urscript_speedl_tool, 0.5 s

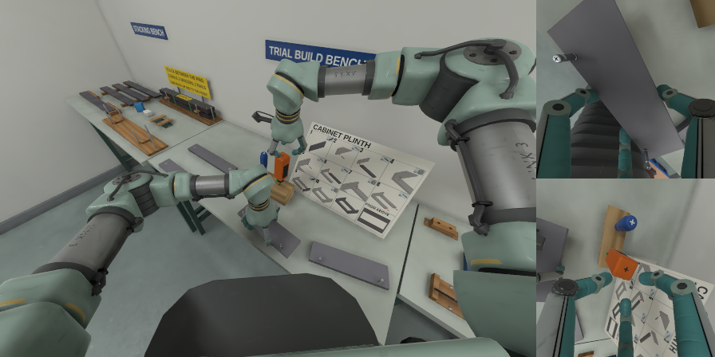R 58 351 480, 6 94 34, 78 -25 57, 44, tips 0 -30 146, 26 15 145, -25 15 145. L -15 559 305, 7 100 0, 69 -5 72, 83, tips 0 56 146, 39 -24 147, -40 -24 147. Base. Camera 620, 0 71 70, 100 0 0

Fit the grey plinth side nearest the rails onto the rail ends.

speedl(in_tool([-0.065, -0.089, -0.136, -0.29, 0.46, -1.26]), a=5) # right
rq_move(165) # right
set_thumb([0.000, -0.005, 0.002]) # right
set_index([0.006, 0.004, 0.002]) # right
set_middle([-0.008, 0.004, 0.002]) # right
speedl(in_tool([0.033, 0.047, -0.188, -0.58, -0.70, 1.08]), a=5) # left
rq_move(133) # left
set_thumb([0.000, 0.000, 0.000]) # left
set_index([0.000, 0.000, 0.000]) # left
set_middle([0.000, 0.000, 0.000]) # left
set_base([0.000, 0.000, 0.000])
